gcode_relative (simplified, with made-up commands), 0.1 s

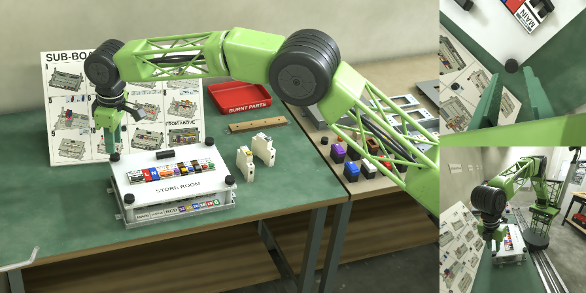R 1071 206 119, 0 0 -100, -36 93 0, 34. Base. Camera 176 1213 1165, 40 -68 -61, -84 -54 5

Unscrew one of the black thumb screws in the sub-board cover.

G91 G1 X-0.3 Y-0.9 Z-6.3
